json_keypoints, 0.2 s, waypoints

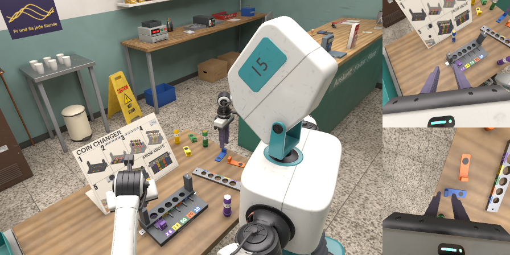R 442 -439 62, 0 0 -100, 5 100 0, 35. L 450 213 242, 42 -35 -84, -65 -76 0, 44. Base. Camera -29 600 878, 46 -71 -53, -86 -51 -6
{"right": {"points": [442.8, -439.1, 182.2, 440.9, -466.6, 62.2, 443.9, -411.7, 62.2]}, "left": {"points": [399.5, 255.2, 342.4, 429.1, 188.7, 241.8, 470.3, 237.3, 241.9]}, "base": [0.0, 0.0, 0.000]}

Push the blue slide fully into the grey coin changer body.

{"right": {"points": [442.6, -439.1, 164.2, 441.8, -466.3, 44.1, 444.7, -411.4, 44.2]}, "left": {"points": [399.6, 255.0, 342.4, 429.2, 188.6, 241.8, 470.4, 237.1, 242.0]}}
